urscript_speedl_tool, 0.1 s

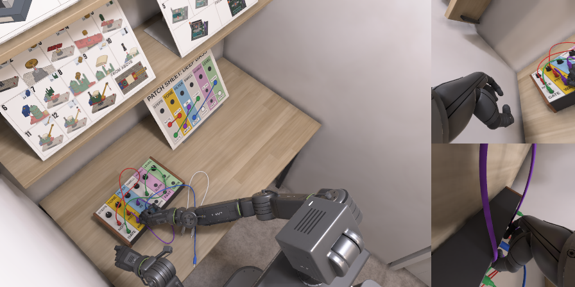R -207 1319 466, -68 26 68, -70 1 -71, 15, tips 15 20 91, 14 58 91, 5 37 61, -9 34 55, -18 33 48. L -230 1180 257, -30 94 15, 84 34 -41, 12, tips 14 -22 90, 14 -57 92, 5 -37 62, -8 -34 55, -18 -33 50. Base. Camera 2187, 5 86 51, 100 -6 0

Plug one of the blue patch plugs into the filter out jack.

speedl(in_tool([0.002, -0.005, -0.023, 0.00, 0.00, 0.00]), a=5) # right
rq_move(204) # right
set_thumb([-0.012, 0.012, -0.011]) # right
set_index([0.006, -0.010, -0.009]) # right
set_middle([0.000, 0.000, 0.000]) # right
set_ring([0.000, 0.000, 0.000]) # right
set_little([-0.001, -0.010, 0.012]) # right
speedl(in_tool([0.000, 0.000, 0.000, 0.00, 0.00, 0.00]), a=5) # left
rq_move(217) # left
set_thumb([0.000, 0.000, 0.000]) # left
set_index([0.000, 0.000, 0.000]) # left
set_middle([0.000, 0.000, 0.000]) # left
set_ring([0.000, 0.000, 0.000]) # left
set_little([0.000, 0.000, 0.000]) # left
set_base([0.000, 0.000, 0.00])
